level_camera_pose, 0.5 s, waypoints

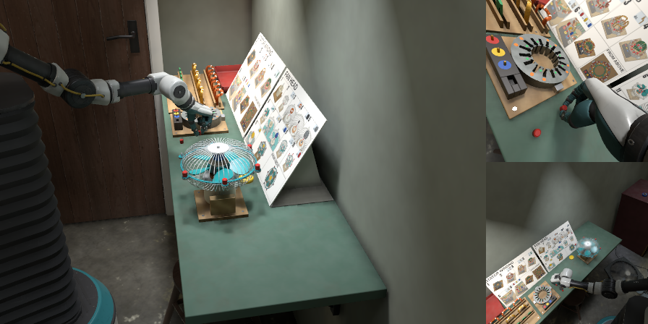R -161 811 1629, -1 100 0, 75 1 66, 0, tips 15 36 124, 16 59 125, 7 44 66, -9 40 58, -21 39 53. Base. Camera 848, 0 50 87, 100 1 0
R460703657499600500575501566000t500500500i500500500m500500500r500500500l500500500 B500500500

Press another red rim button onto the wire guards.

R467693636497600498585504553000t501510497i502489496m500501497r499502499l500501499
